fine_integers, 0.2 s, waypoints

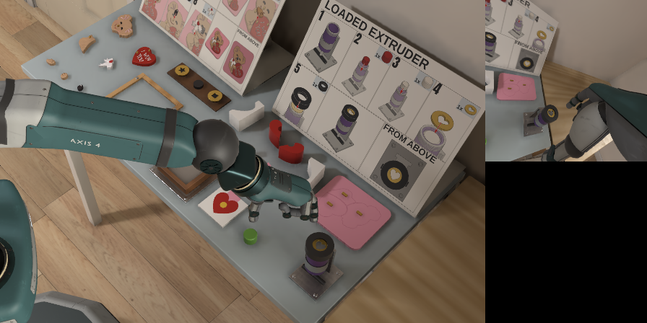R 606 -142 237, 0 0 -100, 96 -28 0, 58, tips 15 -3 124, 16 97 125, 6 44 74. Base. Camera 382 -665 1140, 17 58 -80, 96 -27 1
60618,-14158,23665,-25098,-18843,7,5844,1495,-308,12418,1561,9711,12544,617,4361,7414,0,0,0

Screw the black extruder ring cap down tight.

done
